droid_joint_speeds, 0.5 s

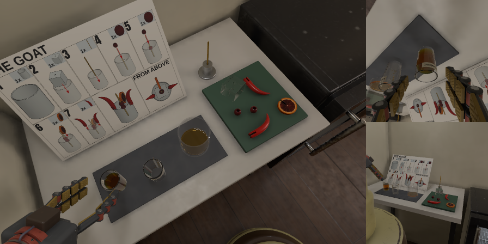R joints -62 17 50 64 -45 56 116, 472 484 107, 53 -27 -81, 43 90 -2, 66. Torso joints 258. Camera 366 274 610, 41 -3 -91, -21 -97 -7

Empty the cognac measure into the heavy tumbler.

[0.04, 0.08, 0.03, -0.04, -0.05, -0.07, 0.03, 0.50, 0.000]
